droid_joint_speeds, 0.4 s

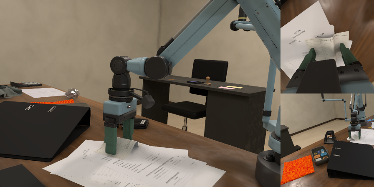R joints 19 36 137 0 90 4, 395 -135 14, 0 0 -100, -39 -92 0, 78. Camera 319 499 265, 4 -98 -17, -100 -5 4

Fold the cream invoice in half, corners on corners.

[-0.10, -0.02, -0.03, -0.18, 0.01, 0.10, 0.14]
